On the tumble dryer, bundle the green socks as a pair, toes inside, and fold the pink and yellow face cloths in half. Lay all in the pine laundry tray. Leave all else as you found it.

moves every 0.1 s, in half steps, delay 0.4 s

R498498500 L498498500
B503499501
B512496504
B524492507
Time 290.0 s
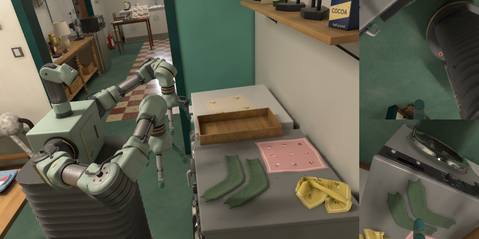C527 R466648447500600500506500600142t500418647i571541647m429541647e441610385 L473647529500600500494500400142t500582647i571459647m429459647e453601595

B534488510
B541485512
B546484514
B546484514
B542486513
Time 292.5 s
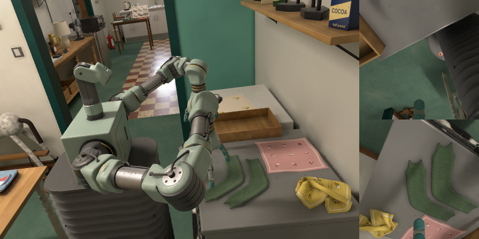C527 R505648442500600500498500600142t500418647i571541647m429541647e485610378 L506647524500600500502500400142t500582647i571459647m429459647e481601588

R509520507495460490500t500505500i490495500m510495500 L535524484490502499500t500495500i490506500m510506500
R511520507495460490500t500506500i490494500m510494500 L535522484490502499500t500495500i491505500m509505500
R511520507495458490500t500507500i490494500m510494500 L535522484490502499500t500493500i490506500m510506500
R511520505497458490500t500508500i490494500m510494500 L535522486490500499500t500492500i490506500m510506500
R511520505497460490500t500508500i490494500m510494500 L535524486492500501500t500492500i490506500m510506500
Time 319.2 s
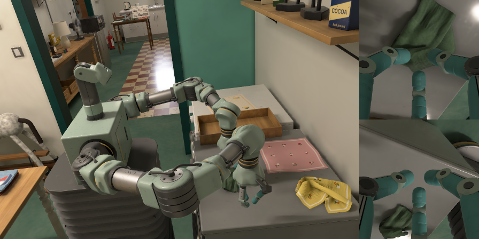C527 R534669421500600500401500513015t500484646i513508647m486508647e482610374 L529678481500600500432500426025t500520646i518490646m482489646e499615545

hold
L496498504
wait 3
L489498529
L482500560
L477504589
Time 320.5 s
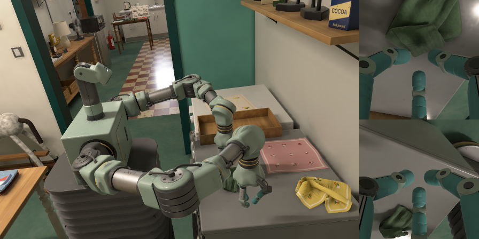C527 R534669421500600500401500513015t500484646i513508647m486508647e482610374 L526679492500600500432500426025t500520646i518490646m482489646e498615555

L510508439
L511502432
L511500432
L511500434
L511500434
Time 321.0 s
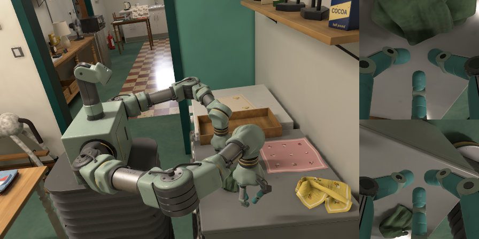C527 R534669421500600500401500513015t500484646i513508647m486508647e482610374 L524687497500600500432500426025t500520646i518490646m482489646e497621563

L511500434
L509500433
L503500433
L497498434
L494490440
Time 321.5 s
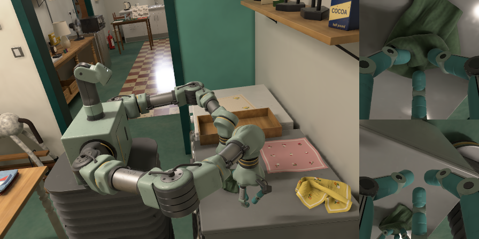C527 R534669421500600500401500513015t500484646i513508647m486508647e482610374 L527688481500600500432500426025t500520646i518490646m482489646e500621548

L495464468
L494440503
L494440543e500468538
L493458569e501482564
L494478575
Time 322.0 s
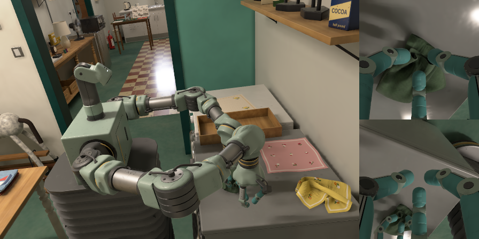C527 R534669421500600500401500513015t500484646i513508647m486508647e482610374 L528687466500600500432500426025t500520646i518490646m482489646e500622532

L495490565
L496494539
hold
hold
hold
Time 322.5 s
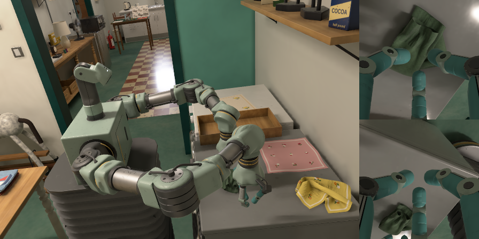C527 R534669421500600500401500513015t500484646i513508647m486508647e482610374 L527678477500600500432500426025t500520646i518490646m482489646e500616540

hold
L498510504500508500500t500505500i504498500m496498500
L500522504500516500500t500513500i511494500m489494500
L500538504500522500500t500521500i518490500m482490500
L500546504500522500500t500525500i522487500m478487500
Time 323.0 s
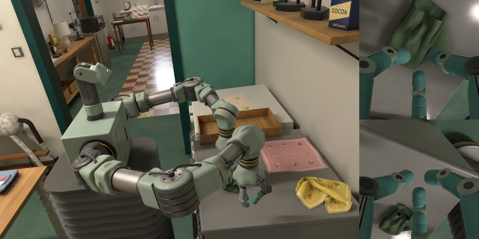C527 R534669421500600500401500513015t500484646i513508647m486508647e482610374 L527678480500600500432500426025t500520646i518490646m482489646e499615545

L500550502500516500500t500526500i524486500m476486500
L498550502t500527500i525486500m475486500
L498544502t500520500i519489500m481489500
L496536502
L498528502
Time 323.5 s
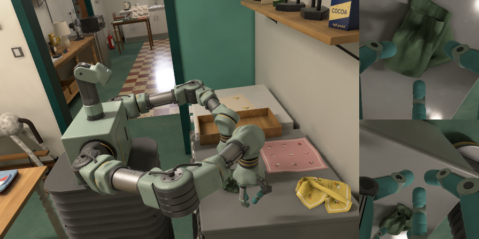C527 R534669421500600500401500513015t500484646i513508647m486508647e482610374 L528685480500600500423500436070t500545647i537479647m463479647e500619545

L496522502
L498516502
L498512502
L498506502
hold
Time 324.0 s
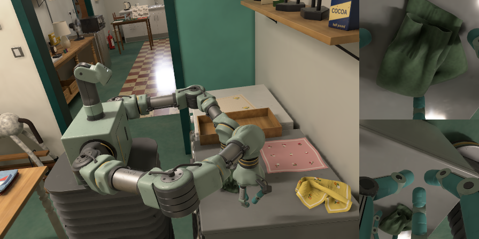C527 R534669421500600500401500513015t500484646i513508647m486508647e482610374 L528694480500600500422500437120t500568647i559466647m441466647e500625544

hold
hold
L498500502500502500500t500495500i497502500m503502500
Lt500487500i490506500m509505500
L498500500m510505500
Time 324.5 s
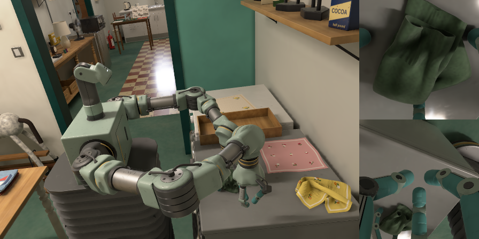C527 R534669421500600500401500513015t500484646i513508647m486508647e482610374 L528697480500600500422500437121t500569647i559466647m441466647e500627544

Li490506500m510506500
Lt500495500i490506500m510506500
Li490506500m510506500
Lt500496500i489506500m510506500
Lt500494500i489506500m511506500
Lt500492500i489506500m511506500
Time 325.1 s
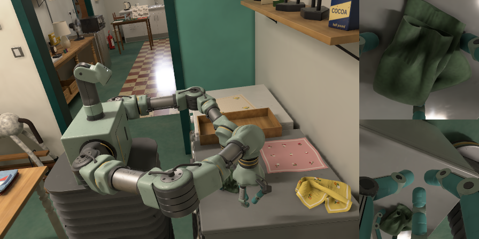C527 R534669421500600500401500513015t500484646i513508647m486508647e482610374 L528697480500600500422500438100t500557647i550471647m450471647e500627544

Lt500492500i490506500m510506500
Lt500489500i490506500m510506500
Lt500488500i490506500m510506500
Lt500488500i490505500m510506500
Lt500487500i496502500m504503500
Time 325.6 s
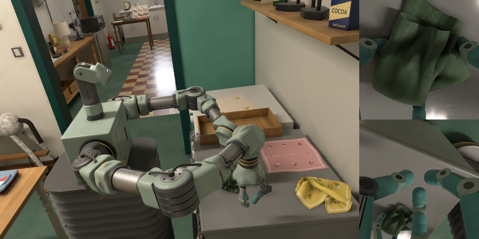C527 R534669421500600500401500513015t500484646i513508647m486508647e482610374 L528697480500600500422500438075t500549647i537478646m462478647e500627544

Lt500494499i496502500m505503500
Lt500494499
Lt500489496i486508495m514508495
Lt500479492i474515487m527515487
Lt500474487i468519479m533519479
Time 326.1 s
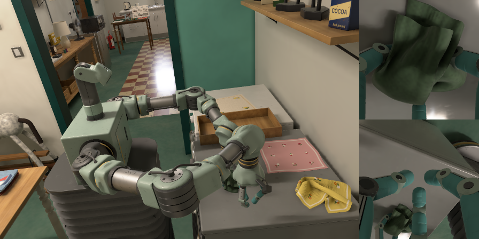C527 R534669421500600500401500513015t500484646i513508647m486508647e482610374 L528697480500600500422500438048t500533647i526485647m472484647e500627544

Lt500483493i480512488m520512488
Lt500493498i490505496m510505496
Lt500498501i496501500m504502500
Lt500500501i498500501m502501501
Lt500500501i499499501m500500501
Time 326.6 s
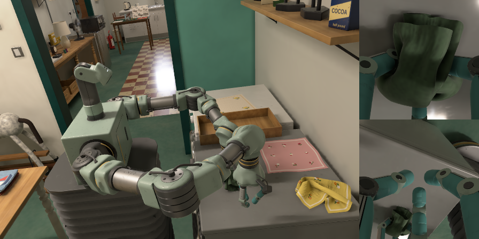C527 R534669421500600500401500513015t500484646i513508647m486508647e482610374 L528697480500600500422500438013t500517641i512495640m488493641e500627544

Lt500500501i500499501m500500501
Lt500501501i501499501m499500501
Li501499501m499500501
Li501499501m499500501
Lt500501501i501499501m499499501
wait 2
L498498502
L496488502
L496476502
L498460500
L498450500
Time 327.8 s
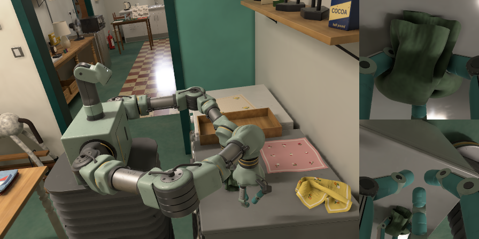C527 R534669421500600500401500513015t500484646i513508647m486508647e482610374 L528697480500600500422500438024t500522646i516490646m483490646e500627544

L496438500
L496428502e498464498
L498424502
L498428502
R498498502 L498436502
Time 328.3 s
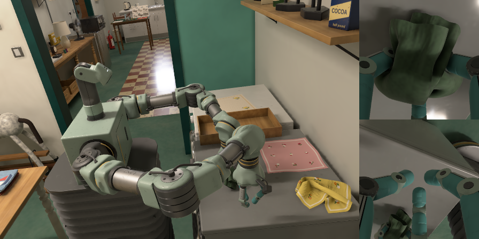C527 R534669421500600500401500513015t500484646i513508647m486508647e482610374 L528690480500600500422500438026t500522646i517490646m482489646e500623544

L496448502
L498468502
hold
L498494502
hold
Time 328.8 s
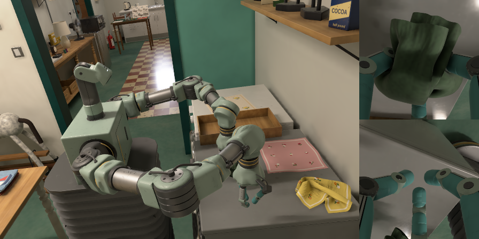C527 R534669421500600500401500513015t500484646i513508647m486508647e482610374 L528675480500600500422500438026t500522646i517490646m482489646e499613545

hold
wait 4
R511498513500498496500t500492500i507504500m493504500 L511498531500498496500
R525500524499498494500t500484500i514508500m486508500 L529496561499494492500
R538502536499496492500t500477500i520512500m480512500 L544492590499492488500
R542504540499496492500t500480500i519511500m481511500 L549492601501490486500
